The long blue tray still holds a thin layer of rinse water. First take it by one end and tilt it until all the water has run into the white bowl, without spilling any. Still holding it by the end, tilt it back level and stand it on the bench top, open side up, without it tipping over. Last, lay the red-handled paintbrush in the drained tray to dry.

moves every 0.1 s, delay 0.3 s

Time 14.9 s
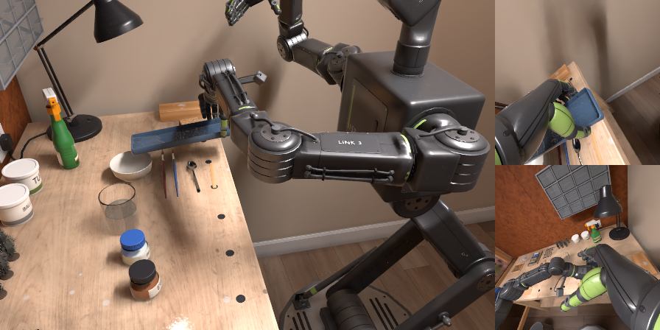C535 R506563513499551414401510507096t515488623i521606624m504606625r487607622l472604602e542606582 L484635500498600503520503402069t515494625i521410626m505410625r487410622l473415609e515597404

L499490502502498501500e501488500
L499489501502498501500e501489500
L498488501503498500500e501490500
L497488501504497498500e501493500
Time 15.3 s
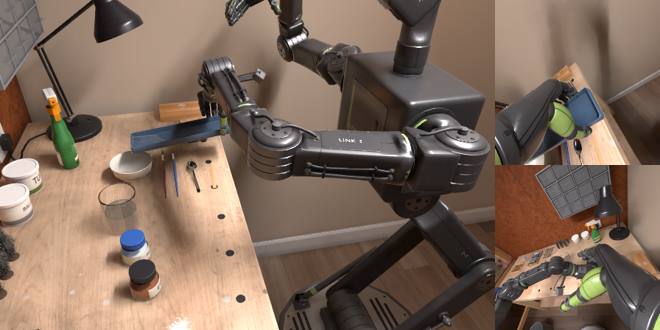C535 R506563513499551414401510507096t515488623i521606624m504606625r487607622l472604602e542606582 L484633501499600504521505402069t515494625i521410626m505410625r487410622l473415609e515595404

L497488502505497498500e500494502
L497488501505498497500t501469496e500495502
L497488500505498497500e500496501
L498489500505498497500e500497500
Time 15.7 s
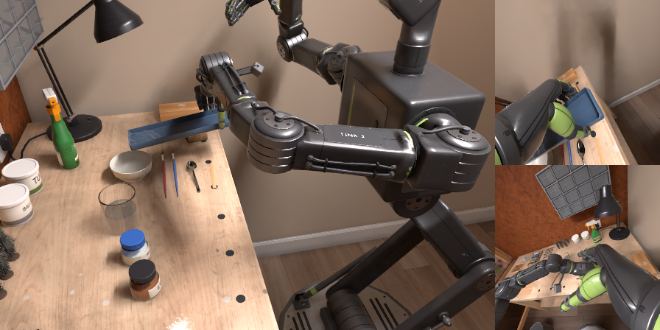C535 R506563513499551414401510507096t515488623i521606624m504606625r487607622l472604602e541606582 L482628502500600510526509404069t515494625i521410626m505410625r487410622l473415609e515591404

L498490500504498497500e500496502
L497490500504498497500e501497500
L497490500505498497500e500497501
L497489499505498497500e500497500
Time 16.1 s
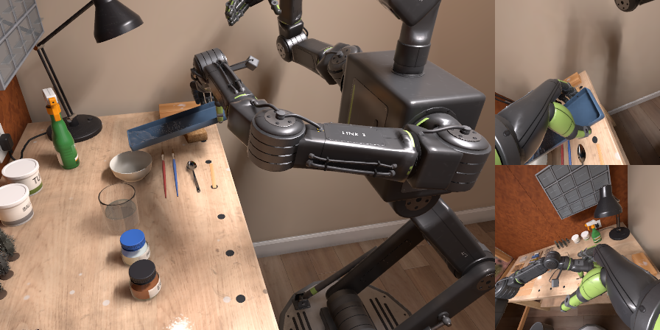C535 R506563513499551414401510507096t515488623i521606624m504606625r487607622l472604602e541606582 L481624503505598517529515405069t516494625i521410626m505410625r487410622l473415609e515589403

L497489499505498497500e501495499
L496488499505498497500
L495487498506497496500
L494485498507497495500e501499498
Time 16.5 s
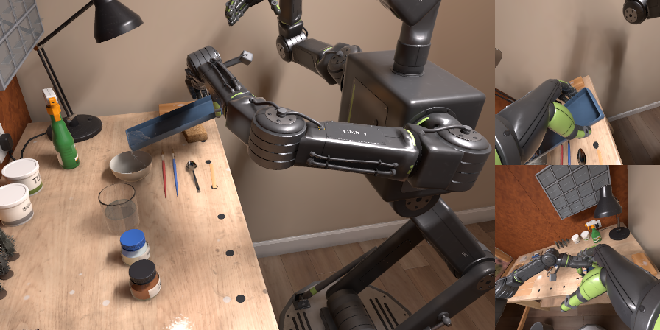C535 R506563513499551414401510507096t515488623i521606624m504606625r487607622l472604602e541606582 L479620503510597524533520408069t516494625i521410626m505410625r487410622l473415609e516588402

L493484496508497495500e500497498
L492482496509496495500e499501498
L491482494510496494500e499506496
L490482493512496493500e499506495
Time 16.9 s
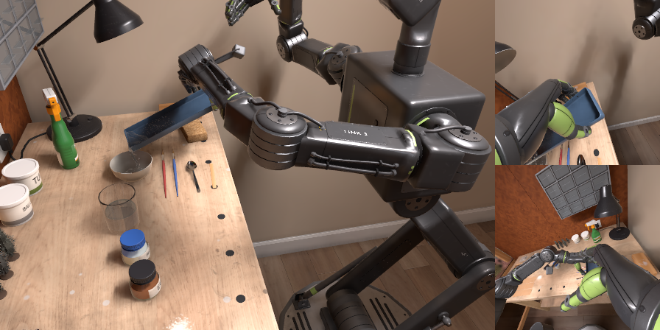C535 R506563513499551414401510507096t515488623i521606624m504606625r487607622l472604602e541606582 L476614503516593534538526411069t516494625i521410626m505410625r487410622l473415609e516587401

L487481491513495493500e500504493
L487480489513495493500e501507491
L486481486515494492500e500513489
L485483483516494492500e500521488
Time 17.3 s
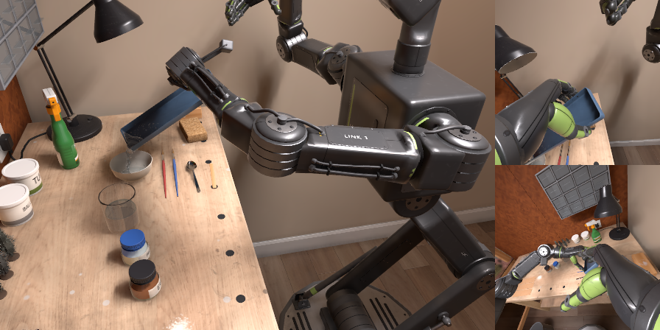C535 R506563513499551414401510507096t515488623i521606624m504606625r487607622l472604602e541606582 L472606502522584550547536419069t516494625i521410626m505410625r487410622l473415609e516589398

L486484482516494493500e500523489
L485486480516494493500
L487487478517494493500
L487487476517494493500
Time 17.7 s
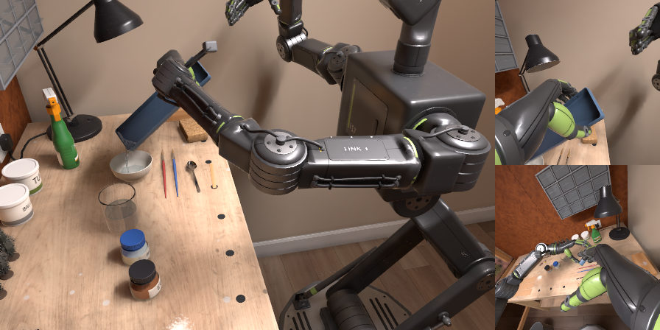C535 R506563513499551414401509507096t515488623i521606624m504606625r487607622l472604602e541606582 L465598496526567569558546433069t516494625i521410626m505410625r487410622l473415609e515594393

L488489475517494493500t499469496i501517500m499510499r501505500
L490492474517494494500
L490495473518494495500
L491497472518494495500
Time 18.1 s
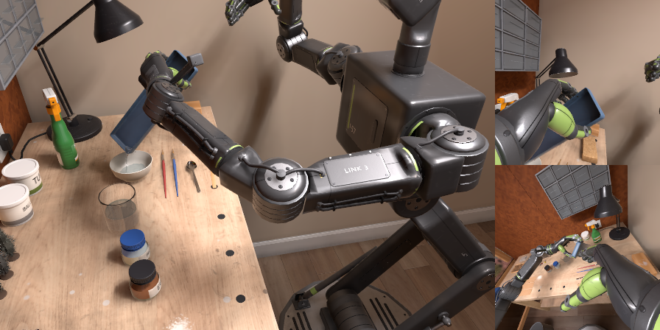C535 R506563513499551414401510507096t515488623i521606624m504606625r487607622l472604602e541606582 L458592487525544586569554452069t516494625i521410626m504410625r487410622l473415609e516605387

L493499472517495495500
L495500471517495496500
L496502473516497496500
L496502476513499497500
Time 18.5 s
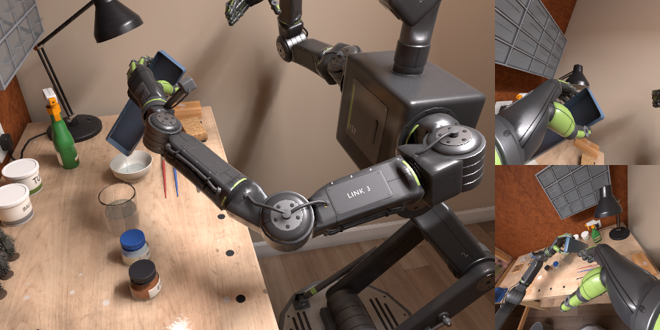C535 R506563513499551414401510507096t515488623i521606624m504606625r487607622l472604602e541606582 L453589476519518596578557474069t516494625i521410626m504410625r488410621l473415609e520618382

L497502482510500498500
L499502488507500499500
L500501493
hold
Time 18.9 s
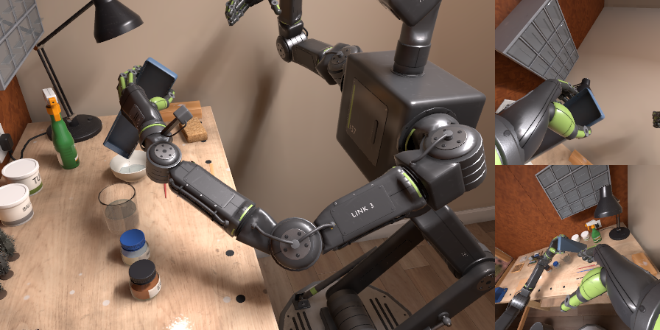C535 R506563513499551414401510507096t515488623i521606624m504606625r487607622l472604602e541606582 L450590464516494599582557490069t516494625i521410626m504410625r488410621l473415609e525633383

hold
hold
L502498500501500500500
hold
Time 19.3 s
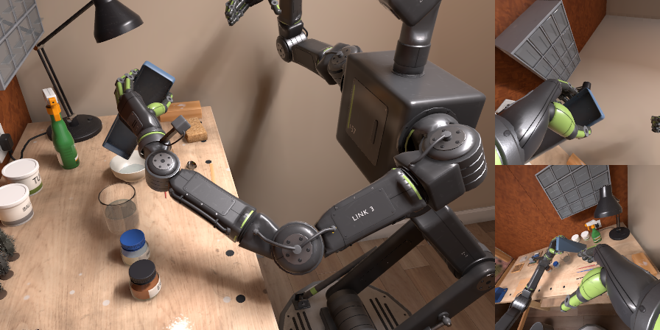C535 R506563513499551414401510507096t515488623i521606624m504606625r487607622l472604602e541606582 L450590463516492598582557492069t516494625i521410626m504410625r488410621l473415609e526634383

hold
hold
hold
hold
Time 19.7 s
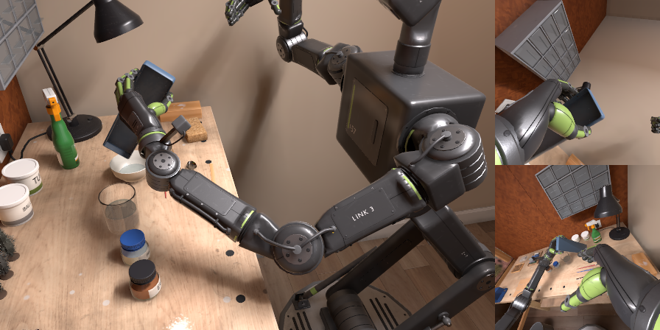C535 R506563513499551414401510507096t515488623i521606624m504606625r487607622l472604602e541606582 L450590463516491598582557492069t516494625i521410626m504410625r488410621l473415609e526634383

hold
L502498499
hold
hold
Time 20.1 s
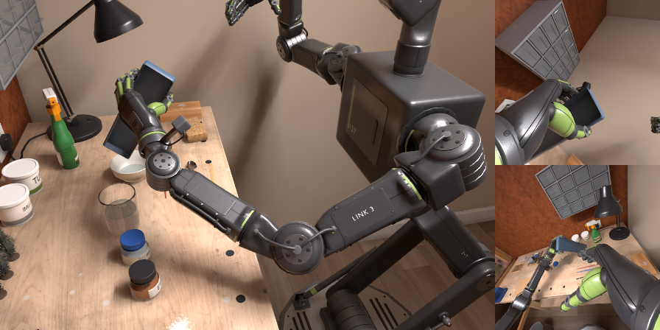C535 R506563513499551414401510507096t515488623i521606624m504606625r487607622l472604602e541606582 L450590463516491598582557492069t516494625i521410626m504410625r488410621l473415609e526634383

L503497502498501501500
L504495504496501501500
L505492508494502502500
L507489513491503503500
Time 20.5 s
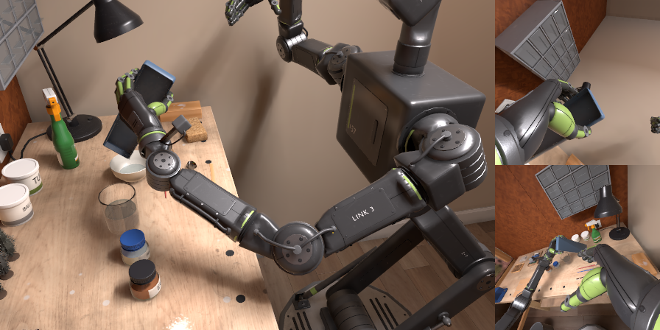C535 R506563513499551414401510507096t515488623i521606624m504606625r487607622l472604602e541606582 L450590463516492598582557491069t516494625i521410626m504410625r488410621l473415609e525634383

L510485518488503505500
L511483522485504506500
L512481524484504506500
L512480524483504506500
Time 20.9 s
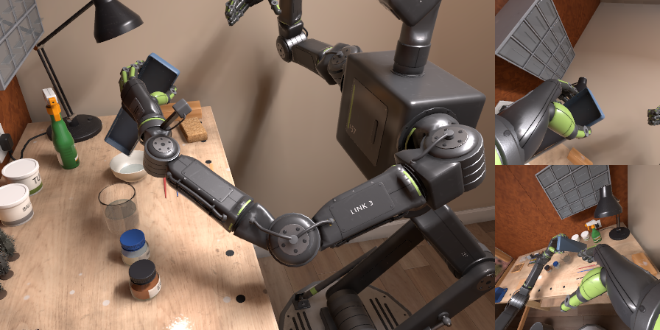C535 R506563513499551414401510507096t515488623i521606624m504606625r487607622l472604602e541606582 L452587468520503598579558482069t516494625i521410626m504410625r488410621l473415609e523629382

L512480525483505506500
L512481525483504506500
L513483523483503506500
L514485519483503505500
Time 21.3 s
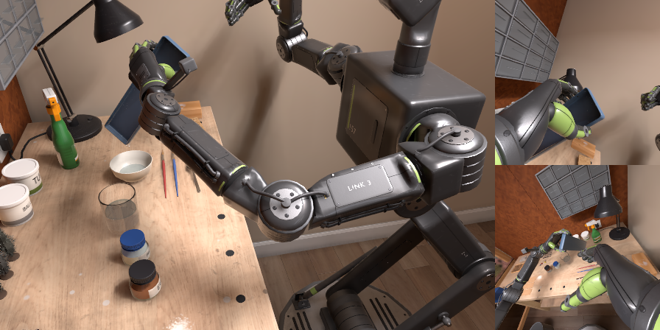C535 R506563513499551414401510507096t515488623i521606624m504606625r487607622l472604602e541606582 L457580479525529592572558462069t516494625i521410626m504410625r488410621l473415609e518612382

L515491511482500504500
L516496505482498503500e506460496
L516502496483495502500e508464489
L516508488484493501500e511469482
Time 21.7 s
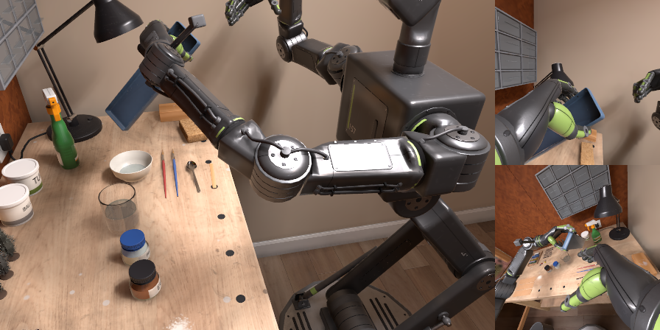C535 R506563513499551414401510507096t515488623i521606624m504606625r487607622l472604602e541606582 L462575488526554580566551445069t516494625i521410626m504410625r488410621l473415609e516594388

L516515480485490499500
L515519474486488498500
L515523470487488498500
L515525468487487498500i499517499m501510499r500505500
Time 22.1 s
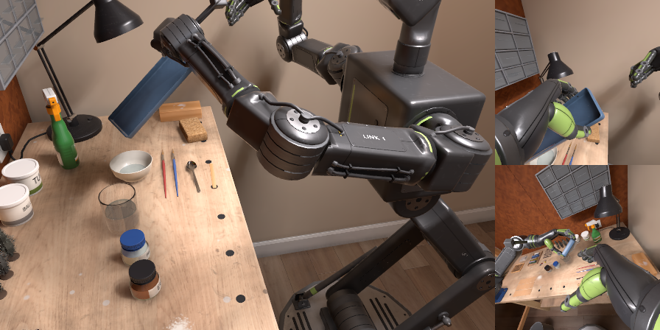C535 R506563513499551414401510506096t515488623i521606624m504606625r487607622l472604602e541606582 L468578485518573566570537439069t515494625i521410626m504410625r488410621l473415609e520579382

L514525467487486498500
L514525467488486498500e525471485
L514525468488487497500e524472490
L514525468487487497500e522475495
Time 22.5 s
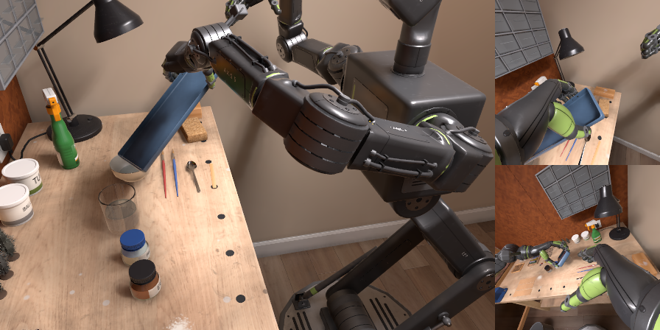C535 R506563513499551414401510506096t515488623i521606624m504606625r487607622l472604602e541606582 L474590471508585553583524449069t515494625i521410626m504410625r488410621l473415609e529567370

L514526467487486497500e521477497
L514526467488486498500e519480499
L513525468488487498500e516482502
L513525468487487497500
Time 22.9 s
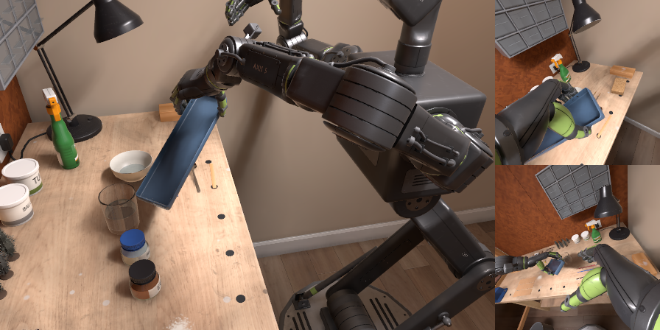C535 R506563513499551414401510506096t515488623i521606624m504606625r487607622l472604602e541606582 L479602456502593537592513464069t515494625i521410625m504410625r488410621l473415609e540555364

L513525468487486497500
L513526468487486498500
L513527468487486498500
L513528467488486497500e501492510
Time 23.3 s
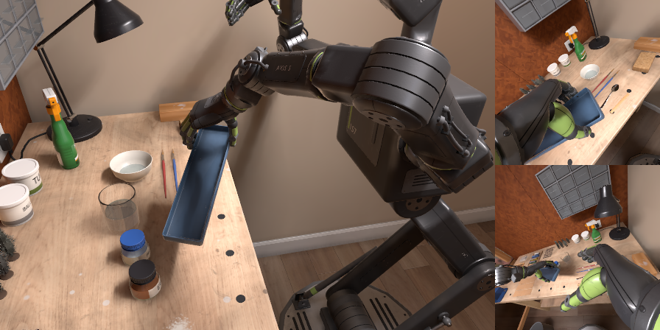C535 R506563513499551414401510506096t515488623i521606624m504606625r487607622l472604602e541606582 L484613441499598520598504483069t515494625i521410625m504410625r488410621l473415609e547547364

L512532469489487497500e495497510
L511538472489489498500e484511505
L508543479491492498500e476522501
L506546486494494499500e472531498
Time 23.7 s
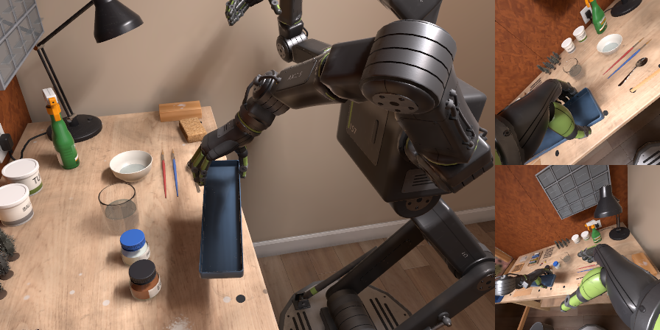C535 R506563513499551414401509507096t515488623i521606624m504606625r487607622l472604602e541606582 L489626427500600503600500504069t515494625i521410625m504410625r488410621l473415609e550543366

L503541494e474531499
L502533499e479529497
L501523499e485526495
L502516499e490519496
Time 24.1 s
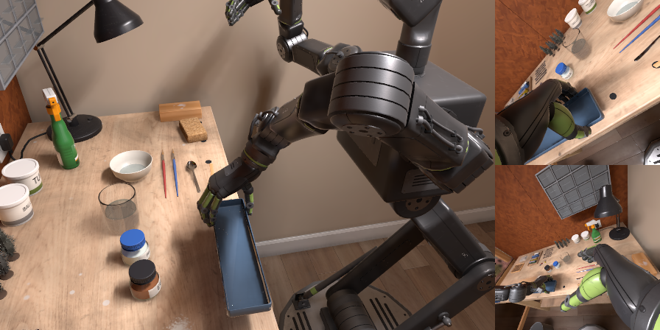C535 R506563513499551414401510506096t515488623i521606624m504606625r487607622l472604602e541606582 L492648418502600492599499516069t515494625i521410625m504410625r488410621l473415609e538556366

L502511499
L501508499
hold
L501500500
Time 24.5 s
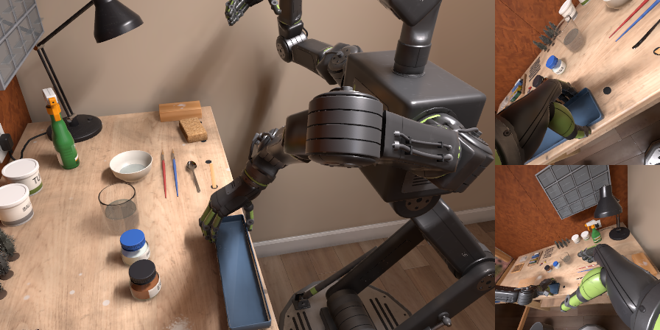C535 R506563513499551414401510507096t515488623i521606624m504606625r487607622l472604602e541606582 L492656418502600492599499516069t515494625i521410625m504410625r488410621l473415609e534563365

hold
L501500500500500499500
hold
L502500499
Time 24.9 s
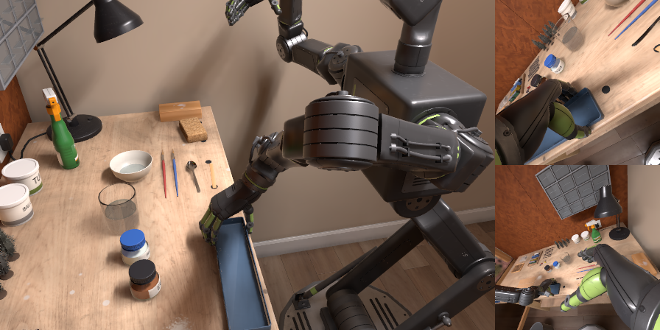C535 R506563513499551414401510507096t515488623i521606624m504606625r487607622l472604602e541606582 L492657418502600492599499516069t515495625i520410625m504410625r488410621l473415609e532565365

Lt499477498i501513500m500508499r500504500
Lt500492500i500504500m500503500r500501500
Lt500501500i500499500m500499500r500499500l500499500
Lt500503500i500497500m500497500r500497500l500498500
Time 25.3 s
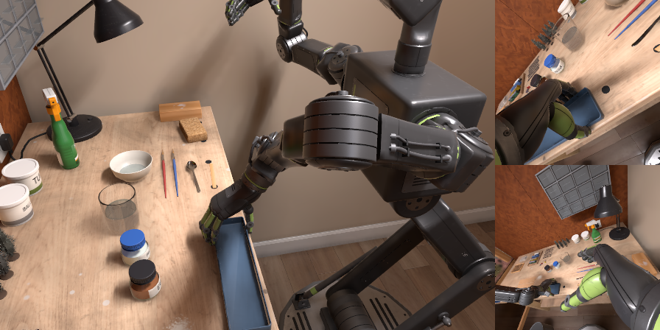C535 R506563513499551414401510507096t515488623i521606624m504606625r487607622l472604602e541606582 L492657418502600492599499516069t515494625i521410625m504410625r488410621l473415609e532565365

Lt500504500i500495500m500495500r500495500l501497500
Lt500512500i500489500m500488500r500490500l500488496
Lt500510500i500493500m500492500
Lt500505500l499491496
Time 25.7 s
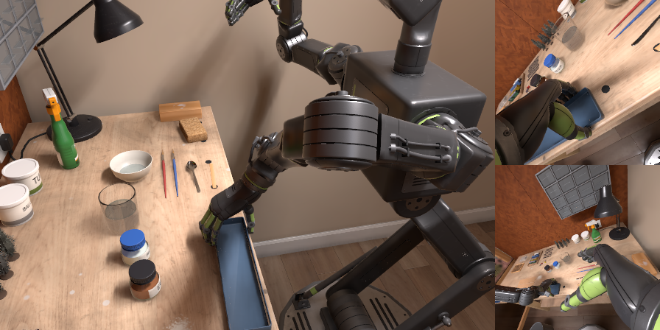C535 R506563513499551414401510507096t515488623i521606624m504606625r487607622l472604602e541606582 L492657418503600492599499516075t515498624i521408625m504408625r487408622l473413609e532565365

hold
L501495500m500501500l500499500
L501490500
L501484499
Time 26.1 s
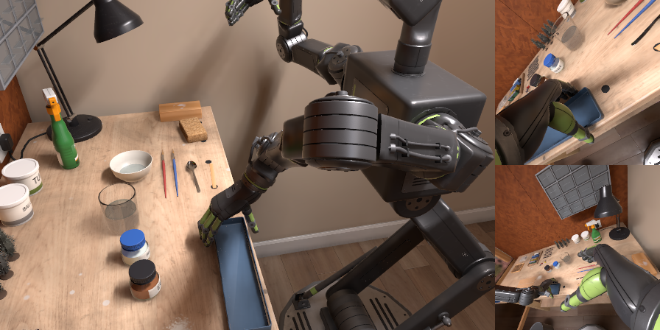C535 R506563513499551414401510507096t515488623i521606624m504606625r487607622l472604602e541606582 L492657418503600492599498516093t515508624i521400625m504399626r487399622l473402605e532565365

L501479499l500499499
L501481499
L501487499l499498499
L501494499
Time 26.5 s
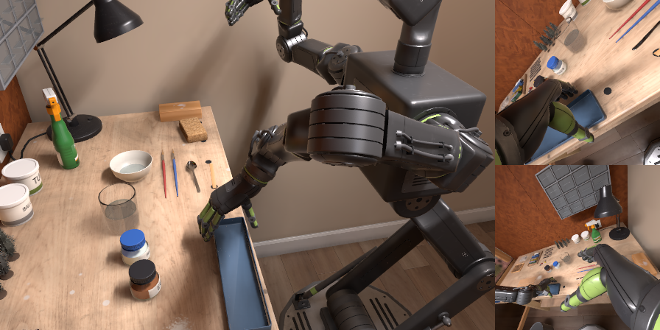C535 R506563513499551414401510507096t515488623i521606624m504606625r487607622l472604602e541606582 L492652418503600492599499516092t515507625i521400625m504400626r487399622l473401605e534563364

hold
hold
hold
hold
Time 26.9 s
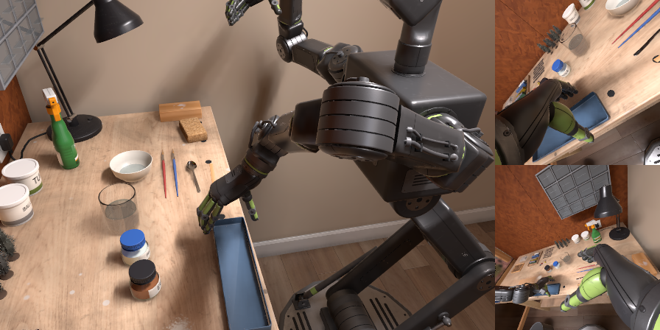C535 R506563513499551414401510507096t515488623i521606624m504606625r487607622l472604602e541606582 L492648418503600492599498516092t515507625i521400625m504400626r487399622l472401605e537560363

L500500499
hold
hold
hold
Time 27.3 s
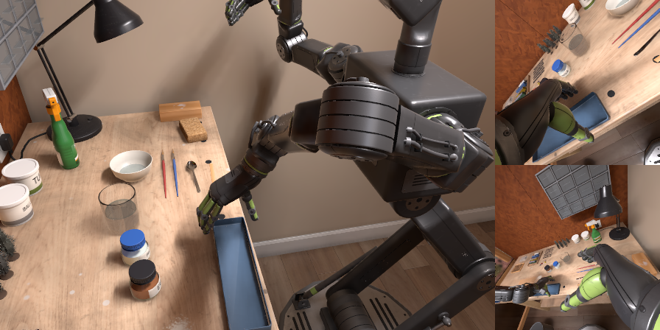C535 R506563513499551414401510507096t515488623i521606624m504606625r487607622l472604602e541606582 L492648418503600492599498516092t515507625i521400625m504400626r487399622l472401605e537560363

Li500499500m500501500
Lt500501500i499498500m500514499r500508500l500501500
Lt500503499i497496499m500542484r500535494l502520505
Lt500505499i495496499m501552460r502555472l505548495
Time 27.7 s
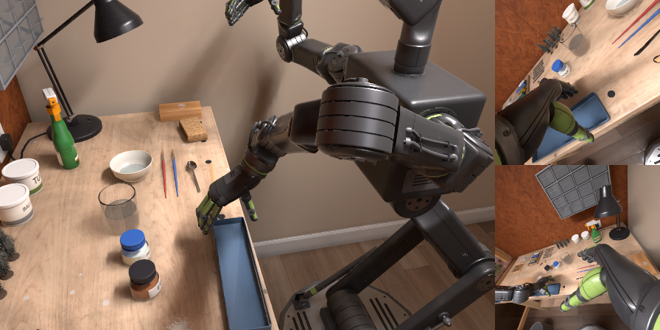C535 R506563513499551414401510507096t515488623i521606624m504606625r487607622l472604602e541606582 L492648418503600492599498516092t515507625i521400625m504400626r487399622l472401605e537560363

Lm502537454r503549449l507557468
Lm502515466r503525456l504536451
Lm501503486l502511464
Li499498499l500499483
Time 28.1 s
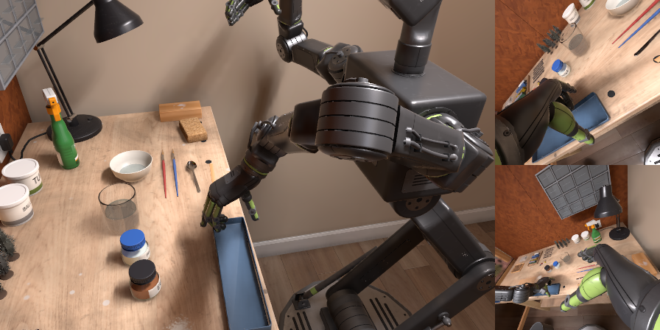C535 R506563513499551414401510507096t515488623i521606624m504606625r487607622l472604602e541606582 L492648418503600492599498516072t515511623i516395624m505453589r489455593l477450599e537560363

Lm500500499r500500498l501500497
Lr500500498l501500498
L500499500t500487501i500508501r500499497l500499498
L499499502501500502500t500484500i500512501r500499497e499498505
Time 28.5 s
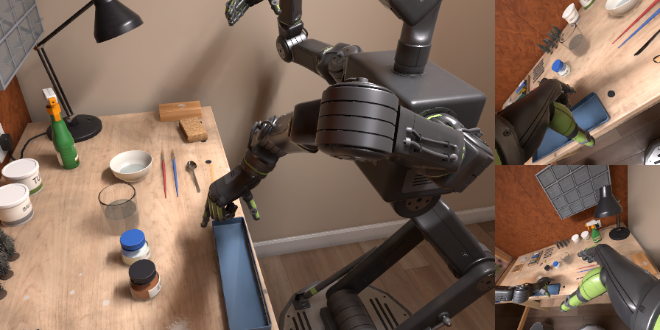C535 R506563513499551414401510507096t515488623i521606624m504606625r487607622l472604602e541606582 L492648418503600492599498516070t515512623i515397625m506456575r490461570l479461562e537560363

L497498504502500504500t500485497i500510500l500500499
L494498507503500506500t500490492
L491498510504500509500t500488484i500507489
L487498514505500513500i500511483
